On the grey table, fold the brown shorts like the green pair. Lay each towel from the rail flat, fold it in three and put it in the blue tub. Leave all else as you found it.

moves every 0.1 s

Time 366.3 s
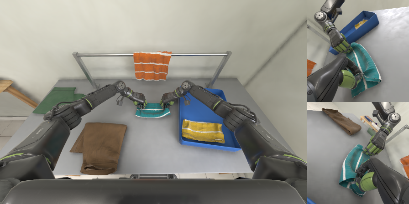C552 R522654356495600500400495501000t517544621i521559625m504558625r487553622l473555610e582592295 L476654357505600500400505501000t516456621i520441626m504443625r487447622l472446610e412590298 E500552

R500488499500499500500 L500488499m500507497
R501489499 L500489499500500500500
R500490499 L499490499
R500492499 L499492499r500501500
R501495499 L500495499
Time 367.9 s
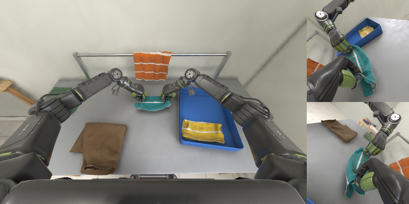C552 R522633356495600500400495501000t517544621i521559625m505558625r487553622l473554610e588584296 L476633357505600500400505501000t516456621i520441626m504443625r487448622l472446610e406580300 E500552

R500469499 L500469499
R500469499 L500469500
R500470500 L500470500
R500470501 L500470501
R500470502 L500469502e502484506
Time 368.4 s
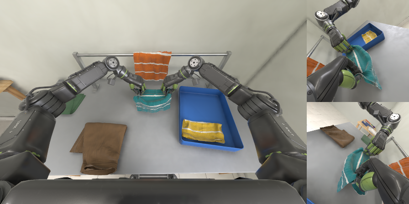C552 R521616357495600500400495501000t517544621i521559625m505558625r487553622l473554610e590577298 L476616358505600500400505501000t516456621i520441626m504443625r487448622l472446610e404573302 E500552

R500470502 L500470502e502483506
R500469503 L500470503
R500470503500500499500 L500470502
R500472503 L501471503
R500476502 L500476503
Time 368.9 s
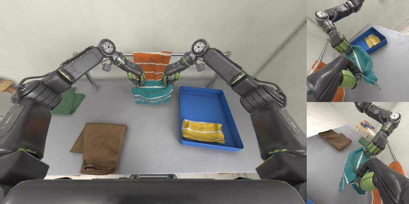C552 R522600359495600500400495501000t517544621i521559625m505558625r487553622l473554610e588569302 L476600360505600500400505501000t516456621i520441626m504443625r487448622l472446610e405565304 E500552

R500481502e497489503 L500481502
R500486501e497491503 L500486501
R500492500e497495502 L500492499
L500497499
hold
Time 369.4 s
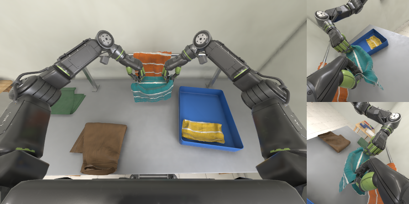C552 R521595360495600500400495501000t517544621i521559625m505558625r487553622l473554610e588566303 L476594361505600499400505501000t516456621i520441626m504443625r487448622l472446610e406562305 E500552

hold
hold
hold
hold
B500494500
